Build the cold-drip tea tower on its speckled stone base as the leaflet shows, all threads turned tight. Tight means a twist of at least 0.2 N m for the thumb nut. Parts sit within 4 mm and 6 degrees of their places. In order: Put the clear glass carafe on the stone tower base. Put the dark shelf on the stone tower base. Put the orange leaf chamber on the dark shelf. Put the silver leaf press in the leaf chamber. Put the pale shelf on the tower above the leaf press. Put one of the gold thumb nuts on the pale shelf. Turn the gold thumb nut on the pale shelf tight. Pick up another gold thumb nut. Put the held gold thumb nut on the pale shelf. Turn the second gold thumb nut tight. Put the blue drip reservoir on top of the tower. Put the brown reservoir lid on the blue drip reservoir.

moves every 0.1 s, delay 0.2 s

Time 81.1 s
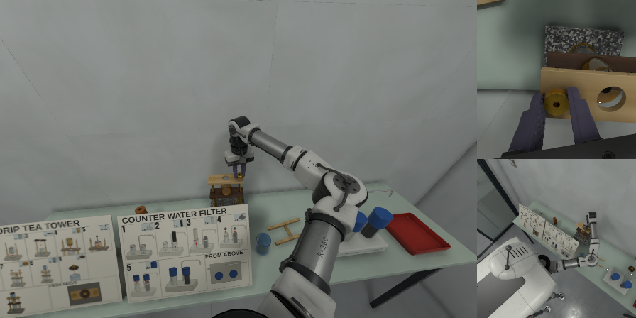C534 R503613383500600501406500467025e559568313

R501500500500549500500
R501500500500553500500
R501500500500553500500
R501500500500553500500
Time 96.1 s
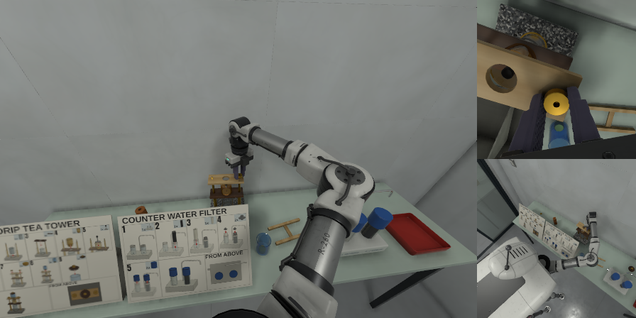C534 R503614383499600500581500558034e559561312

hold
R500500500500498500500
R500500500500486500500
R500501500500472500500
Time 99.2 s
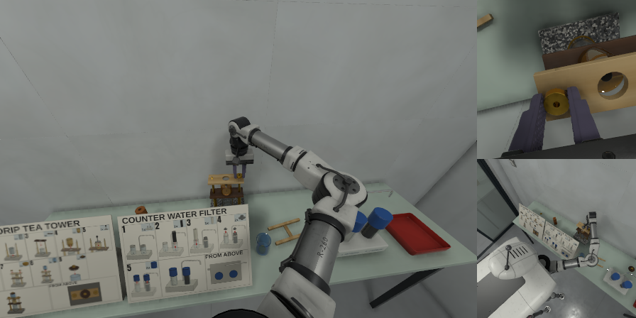C534 R503614383500600500401500511025e559568313

R502500500500555499500
R502500500500555499500
R502500500500555499500
R502500500500555499500
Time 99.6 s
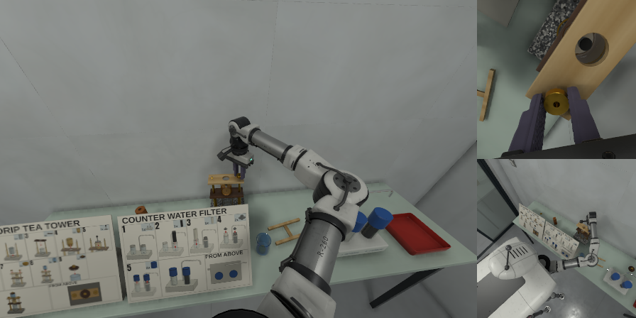C534 R503614383500600500437500578025e559566313

R502500500500554499500
R502500500500554499500
R502500500500555499500
R502500500500554499500
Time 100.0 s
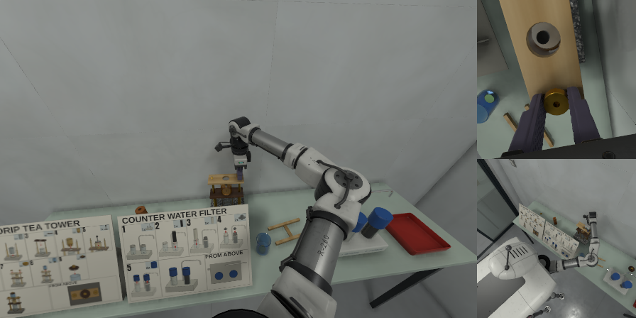C534 R503614383499600500511500599025e559563312

R502500500500547499500
R502500499500537499510
R502500499500522499500
R502500499500509499500
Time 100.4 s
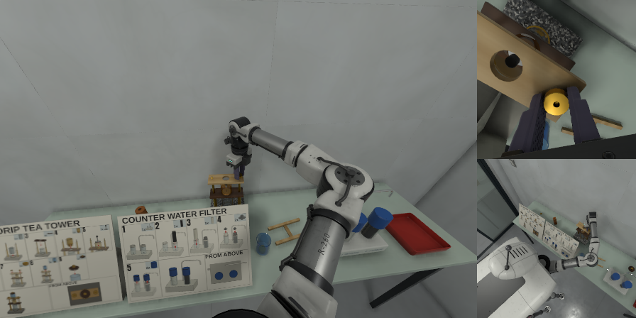C534 R503614383499600500573500568025e559561312

hold
hold
R501500500
R500500500500498500500
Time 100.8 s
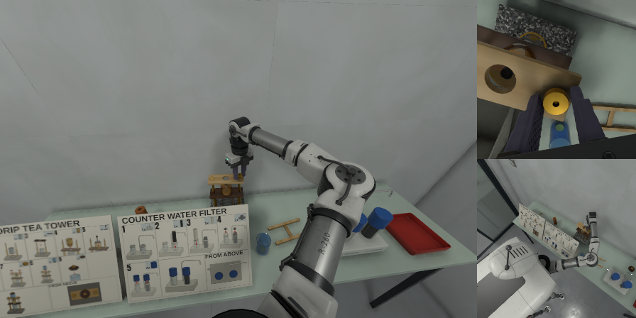C534 R503614382500600500581500558035e559560311

R500500500500486500500
R500500500500472500500
R500501500500459500500
R500501501499451500500
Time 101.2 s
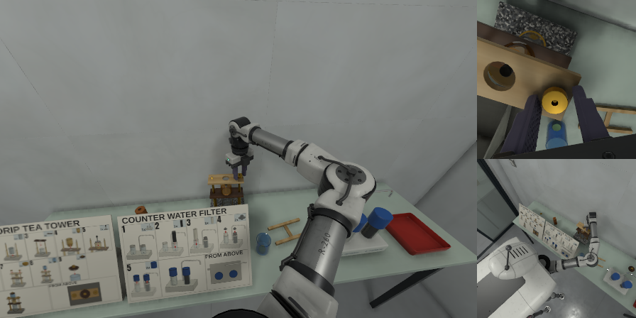C534 R503614382500600500573500569035e559561311

R500500501499447500500
R500499500500446500500
R500500500500447500500
R500500500500447500500
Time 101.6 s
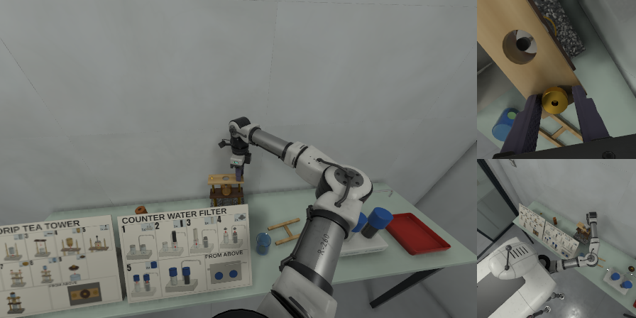C534 R503614383500600500509500600035e559564312

R499500500500447500500
R500500500500447500500
R500500500499446500500
R500500500499446500500
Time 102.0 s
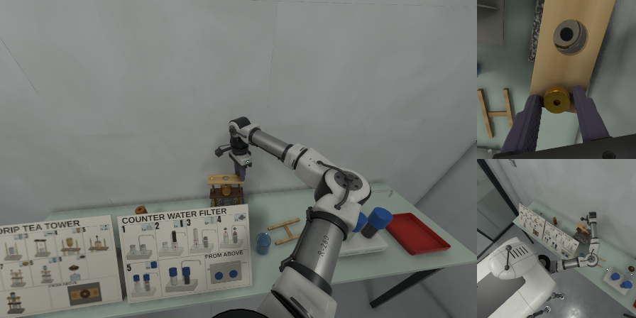C534 R503614383500600501436500577035e559566312

R499500501500447500500
R499500500500448500500
R500500500500454500500
R500500500499464500465e500508501
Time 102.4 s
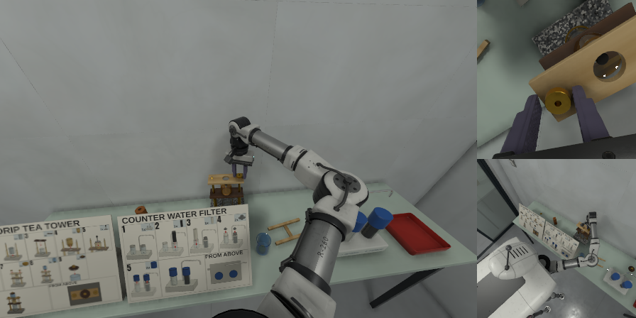C534 R503614383500600501400500508035e559568313

R500500500500479500500
hold
hold
hold
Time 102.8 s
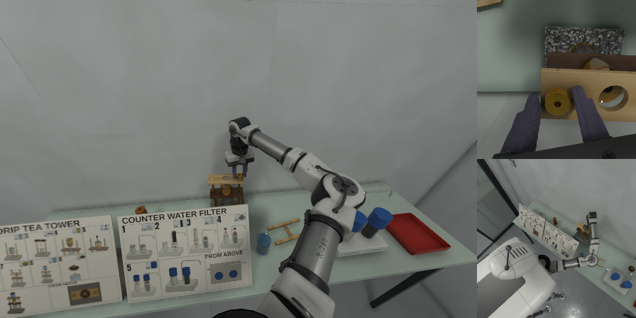C534 R503614383500600501406500465034e559570313

hold
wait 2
R501500500500514500500
R501500500500530500500
R501500500500543500500
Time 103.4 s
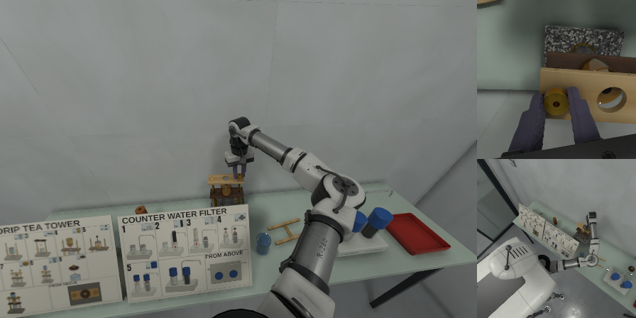C534 R503614383500600501406500466025e559570313

R502500500500550500500
R502500500500553500500
R502500500500554500500
R502500500500555500500
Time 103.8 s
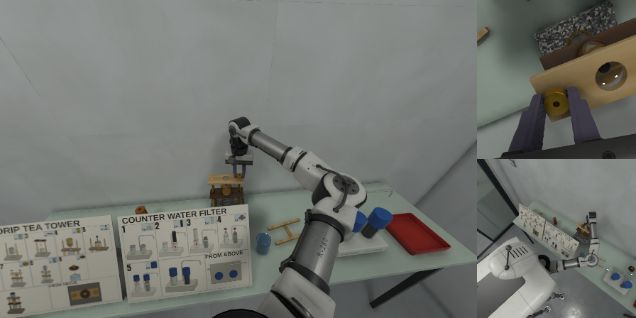C534 R503614383500600500404500529025e559568313

R502500500500555500500
R502500500500555499500
R502500500500555499500
R502500500500554499500
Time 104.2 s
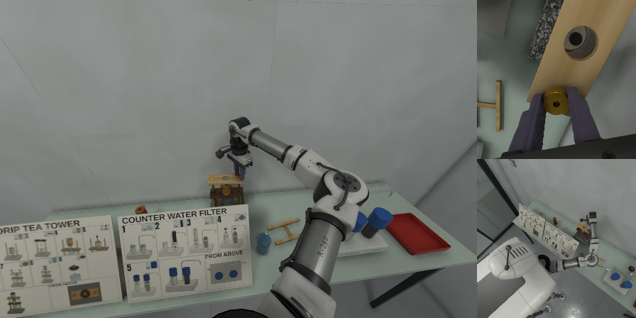C534 R503614383500600500454500589025e559566313

R502500500500554499500
R502500500500555499500
R502500500500554499500
R502500500500547499500
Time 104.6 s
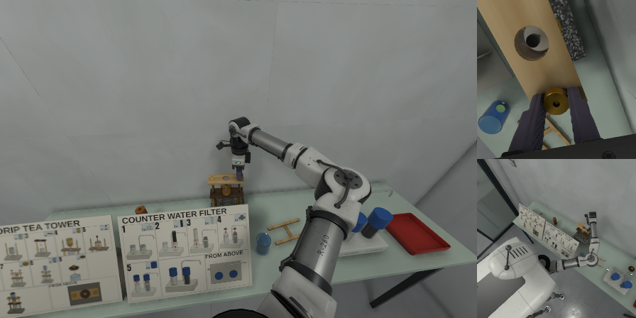C534 R503614383500600500530500595025e559563312

R502500500500537499510
R502500500500522499500
hold
hold
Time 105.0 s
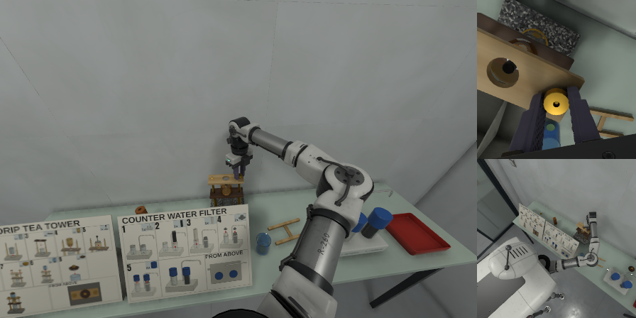C534 R503614383499600500579500561025e558561312

R500501500500498500500
R500501500500486500500
R500500500500472500500
R500500500500459500500
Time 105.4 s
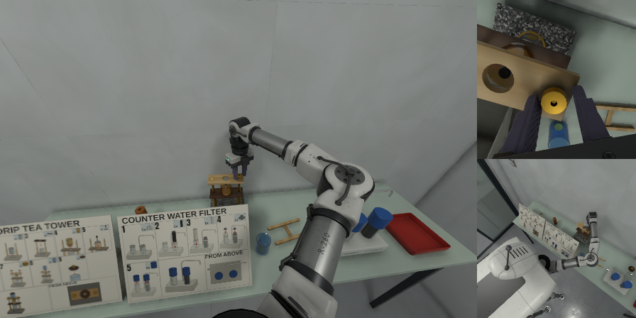C534 R503614383500600500579500561035e559561312

R500500500500451500500
R500500500500448500500
R500500500500447500500
R500500500499446500500
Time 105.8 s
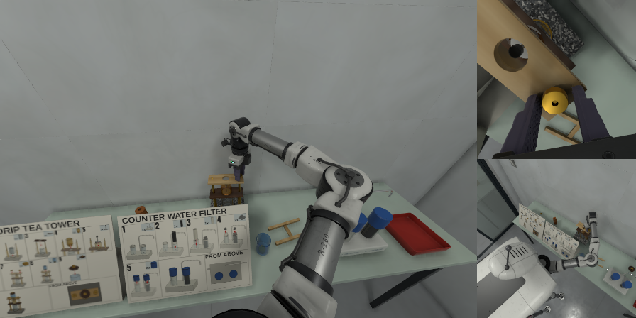C534 R503614383500600500528500596035e559564312

R500500500499446500500
R499500500500447500500
R500500500500447500500
R500500500500447500500
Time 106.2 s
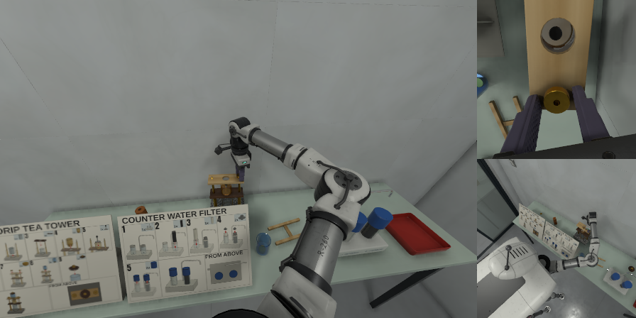C534 R503614383500600500451500587035e559566313

R500500501499447500500
R500500501499447500500
R499500500500448500500
R499500499500454500500
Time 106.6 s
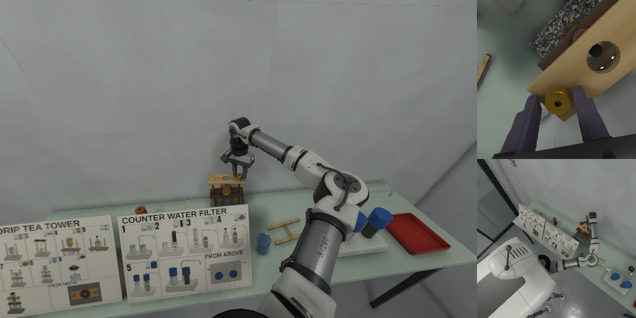C534 R503614383500600500404500528035e559568313

R500500500500463500465
R500500500500479500500
R500500500
R500500500500499500500
